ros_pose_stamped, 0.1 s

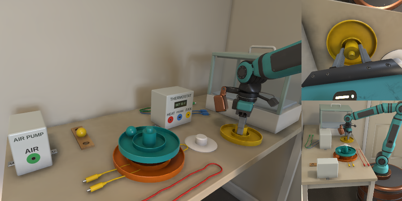R 452 -148 32, 0 0 -100, -39 92 0, 41. Camera 107 513 349, 79 -53 -31, -55 -84 3
pose: {position: {x: 0.4522, y: -0.1477, z: 0.0321}, orientation: {x: -0.197, y: 0.980, z: 0.001, w: 0.001}}
gripper: {position: 0.0410}

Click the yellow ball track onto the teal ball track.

pose: {position: {x: 0.4530, y: -0.1471, z: 0.0379}, orientation: {x: -0.196, y: 0.981, z: 0.001, w: 0.001}}
gripper: {position: 0.0014}
